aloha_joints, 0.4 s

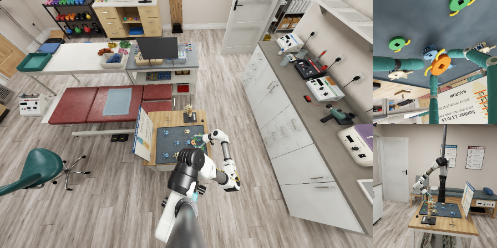R joints -47 -3 69 102 -97 79 52, 73 -490 879, 62 16 -77, 45 73 51, 45, tips 0 -25 168, 29 15 200, -26 12 200. Torso joints 524. Base. Head -69 61. Camera -9 -70 2030, 17 -44 -88, -94 -35 0
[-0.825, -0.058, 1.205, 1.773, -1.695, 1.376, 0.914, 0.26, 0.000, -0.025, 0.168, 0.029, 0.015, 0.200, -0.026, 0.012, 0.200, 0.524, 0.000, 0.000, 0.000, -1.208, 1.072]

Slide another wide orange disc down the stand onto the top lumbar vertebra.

[-0.789, -0.074, 1.205, 1.683, -1.566, 1.411, 0.166, 0.17, 0.000, -0.025, 0.168, 0.025, 0.014, 0.200, -0.022, 0.012, 0.199, 0.524, 0.000, 0.000, 0.000, -1.209, 1.072]
